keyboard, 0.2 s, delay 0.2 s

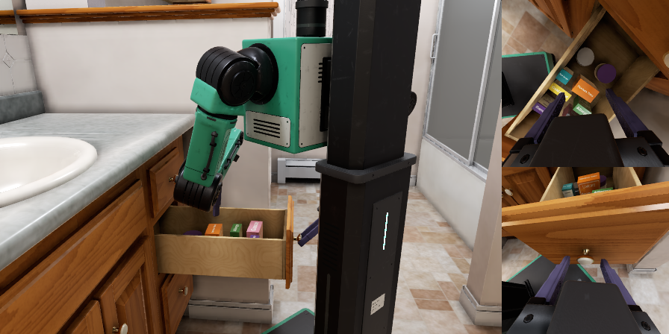R 151 570 1039, -74 66 -8, 11 25 96, 60. L -139 458 1050, -10 99 4, -61 -9 78, 80. Camera 638, 0 30 95, 100 2 0

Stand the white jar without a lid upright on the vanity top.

R> d14 r10 s1 L> a20 f23 s9 k3 q7 j2 x5
